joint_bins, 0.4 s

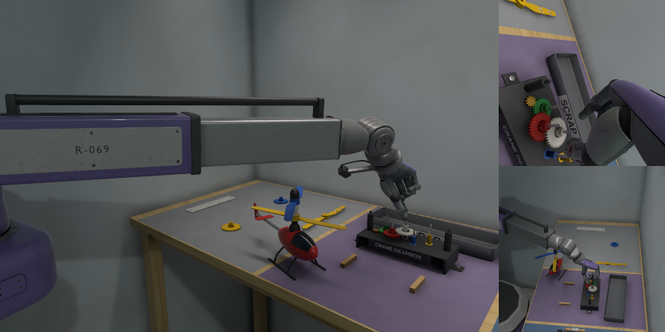R joints 35 87 246 16 -47 -60, 761 -468 102, 6 -40 -91, 98 18 -1, 15, tips 15 25 122, 15 74 123, 7 36 82, -8 31 76, -18 32 68. Torso joints 608. Base. Camera -100 -628 399, 80 56 -22, 57 -82 -3

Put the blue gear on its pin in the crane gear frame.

109 131 119 134 126 118 40 128 128 128 128 126 128 128 128 130 128 128 129 128 128 128 128 128 128 128
